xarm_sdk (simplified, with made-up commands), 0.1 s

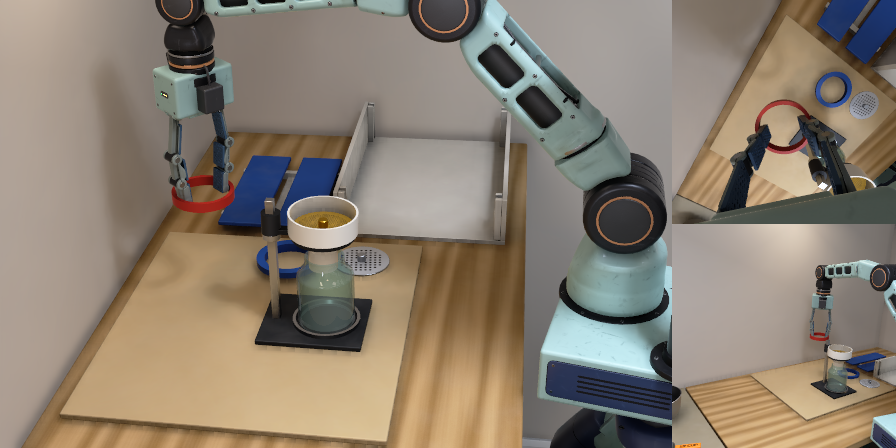R 618 85 212, 1 1 -100, -48 -88 -1, 58. Camera -86 1321 913, 33 -81 -48, -93 -36 -3
arm.set_servo_cartesian([618.1, 84.9, 211.6, -179.4, -0.2, -28.9])
arm.set_gripper_position(356)

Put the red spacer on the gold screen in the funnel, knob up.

arm.set_servo_cartesian([583.9, 75.0, 246.6, -179.6, 0.0, -28.9])
